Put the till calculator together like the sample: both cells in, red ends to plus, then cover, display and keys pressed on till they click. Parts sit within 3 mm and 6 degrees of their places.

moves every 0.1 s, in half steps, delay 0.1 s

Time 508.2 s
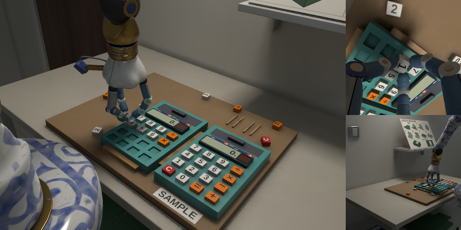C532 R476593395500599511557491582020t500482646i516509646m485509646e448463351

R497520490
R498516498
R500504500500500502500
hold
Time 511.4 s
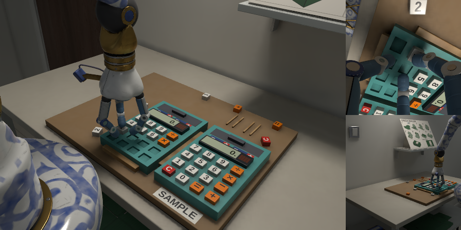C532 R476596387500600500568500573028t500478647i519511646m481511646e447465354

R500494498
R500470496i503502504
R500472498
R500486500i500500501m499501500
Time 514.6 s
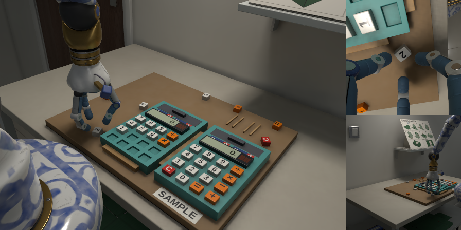C532 R456600398500600500401500490038t500473647i524513646m477514646e451467357

R500512500
R500504500
hold
hold
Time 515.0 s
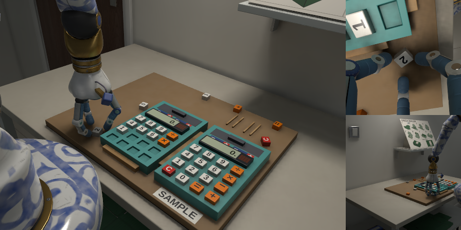C532 R456603398500600500400500490038t500473647i524513646m477514646e451469360

Rt500505500i496498500m504498500
R498500502
Ri496498500m504498500
Rt500503499i496498499m503498499
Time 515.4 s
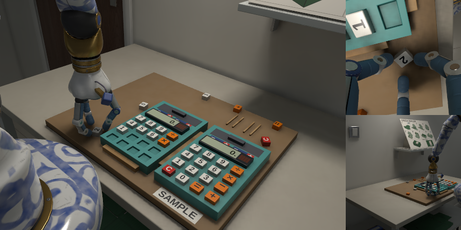C532 R456603398500600500400500490033t500476647i522513647m479512646e451469360

R500498500t500504498i495496497m504498498
R498496500t500505498i494495497m505497498
R495498505i496496498m503498499
R489498509t500504499i497496499m501499500
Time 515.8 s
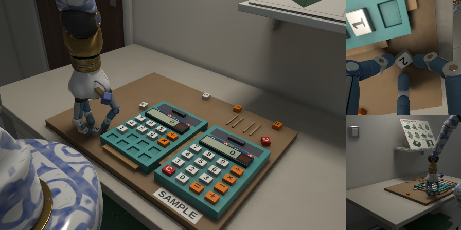C532 R456603398500600500400500490028t500477646i519513646m483510645e451469360

R487500510
R491502509i497495499
R495502505t500503499
R498502500
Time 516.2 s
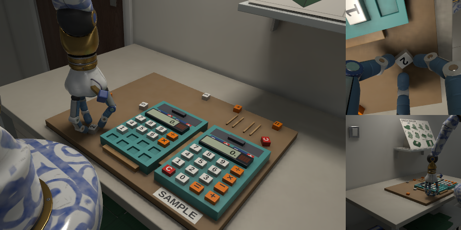C532 R454603400500600500400500490027t500478646i520513647m484509645e450469361

hold
hold
R500500500t500502499i497496499
R500498500t500501500i499499500
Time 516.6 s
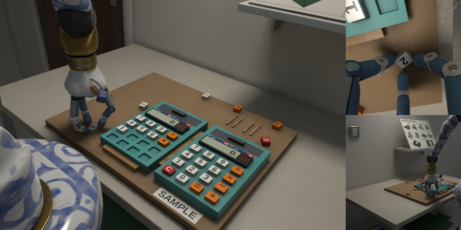C532 R453603401500600500400500490027t500478646i520513647m484509645e450469361

Rt500499500i501500500
Rt500499500i501501500m499501500
hold
hold
Rm499500500
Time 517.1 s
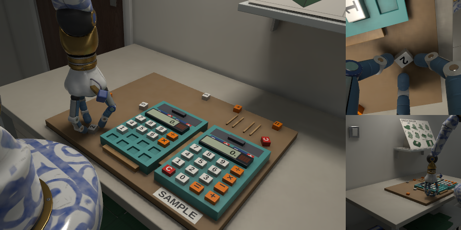C532 R453603401500600500400500490030t500476647i521514647m483510645e450469361

R503500496500504500500m499500500
R507502489500510500500
R507502487500520500500
R503500492500528500500m499501500
R500498496500538500500i500499500m498502501
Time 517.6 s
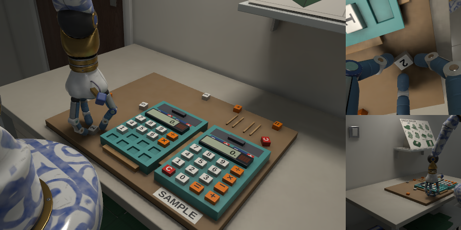C532 R454603399500600500400500498030t500476647i521514647m483510645e450469361

R498500500500544500500m497502501
R498500500500528500500
R498500500500510500500i500499500m498501501
hold
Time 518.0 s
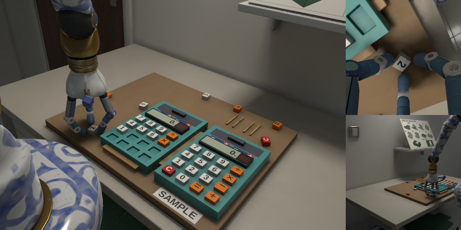C532 R454603398500600499403500524032t500476647i521513647m480511646e448469361

hold
R502500498
R501500494
R502500496
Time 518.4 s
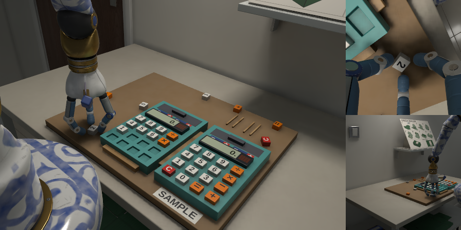C532 R454603398500600500403500525033t500476647i521512647m479512646e448469361

hold
hold
hold
R500498500500510500500t500505500i495497500m504498500
R500498502500520500500
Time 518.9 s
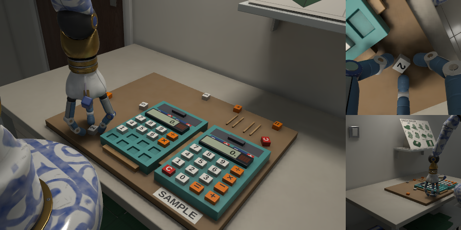C532 R454603398500600499403500526032t500476647i521512647m479512646e448469361

R500500502500514500500t500505500i495497500m504498500
Rt500505500i495497500m504497500
Rt500501500i499499499m504497500
Rt500501500i498498499m501499500
Rt500505497i493496496m505497497
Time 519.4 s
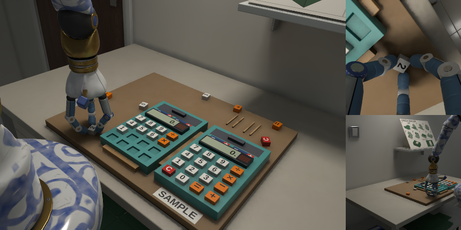C532 R454603398500600499406500534022t500481647i517510647m484509647e447469361

R500496500t500506497i492495496
R500474500m505497497
R502454498500504500500i493496497e485476461
R507450495502516500500e485474457
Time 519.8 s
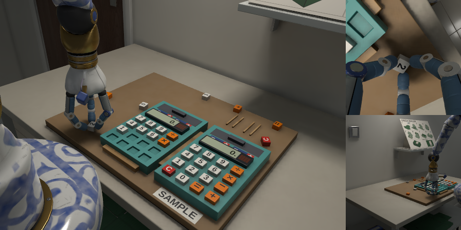C532 R454600398500600500406500534021t500482646i516509647m484509646e447468359

R515458494502532500500m506497497
R527476489502556500500
R536492484504576500500i493495497
R540500481504584502500t500506498
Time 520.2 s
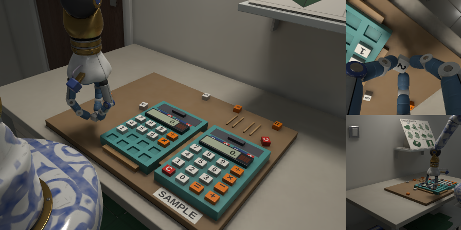C532 R459592396500600502422499562021t500482646i516510647m484509646e445463351

R542500481504588503500i492494496m507496497
R542500481504586503500t500507497i491494496
R542500481504586503500
R542500481504586503500
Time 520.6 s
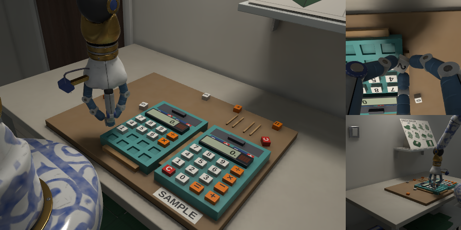C532 R467592393499600505469495595020t500482647i516509647m484509646e447462349

R542498483504586503500
R542500481505586505500
R540500481505582505500
R531502486505564505500
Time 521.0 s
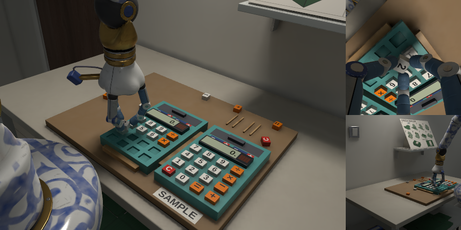C532 R477592388500600509541492591020t500482646i516509647m484509646e449462348

R519508492504542503500e503504508
R509516495502520502500
R502520498500506500500t500505498i494495497m505497498
R500514500
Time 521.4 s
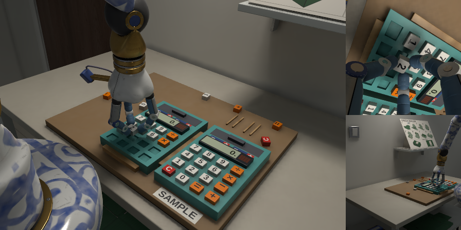C532 R481595387500599511565492576020t500482646i516509647m484509646e450463349

R500504500
hold
hold
R500502500500502502500
R500506500500504502500
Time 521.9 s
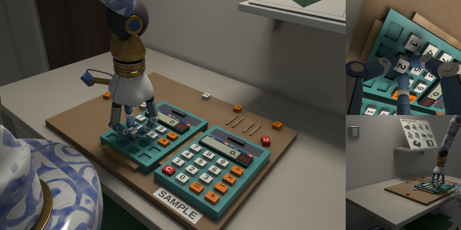C532 R481596387500599511565491576021t500482646i516509647m484509646e451464351

R500506500
R500506500
R500504498498500500500
R500502498496500500500
